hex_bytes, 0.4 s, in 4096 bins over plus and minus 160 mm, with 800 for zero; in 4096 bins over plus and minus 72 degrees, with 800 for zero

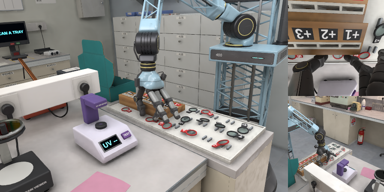R -2 391 845, -3 99 -10, 67 -5 -74, 49, tips 0 -37 176, 30 124 158, 0 35 178, -30 124 158. Camera 430, -2 35 94, 100 5 0

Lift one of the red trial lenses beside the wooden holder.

8078047B6800800800A87800800800800800800800800800800800800
